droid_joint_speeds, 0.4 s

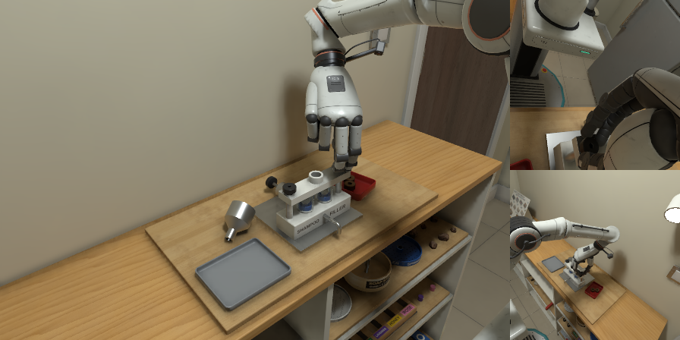R joints 12 33 74 -36 136 154, 557 -67 148, 0 -1 -100, -80 60 0, 17, tips 20 46 177, 34 84 177, 9 85 177, -14 61 80, -31 59 72. Torso joints 504. Base. Camera 63 507 577, 70 -49 -52, -59 -81 -4

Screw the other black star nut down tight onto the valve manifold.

[-0.11, 0.06, -0.08, -0.40, 0.22, -0.55, 0.85, -0.003, -0.049, 0.013, 0.004, 0.025, 0.007, 0.000, 0.021, 0.008, 0.000, 0.000, 0.000, 0.000, 0.000, 0.000, 0.000, 0.000, 0.000, 0.000]
